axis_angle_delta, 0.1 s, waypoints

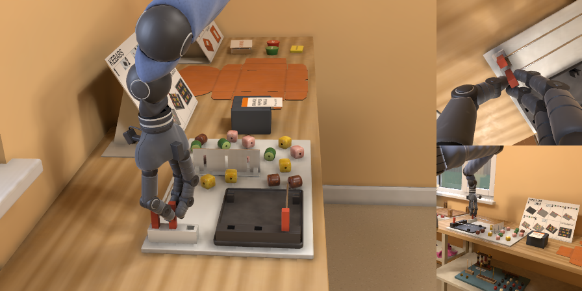R 675 329 85, -3 -11 -99, -24 -96 11, 0, tips 0 -12 176, 15 16 178, -15 5 175. Base. Camera 147 1182 651, 41 -82 -40, -90 -43 -4

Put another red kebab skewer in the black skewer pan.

position: -2.2 -0.7 3.6; rotation: -0.33 0.82 -0.47 0.3; thumb: 0.0 0.7 -0.3; index: 0.0 -0.9 -0.3; middle: 0.0 -0.1 0.0
base: 0.0 0.1 0.0
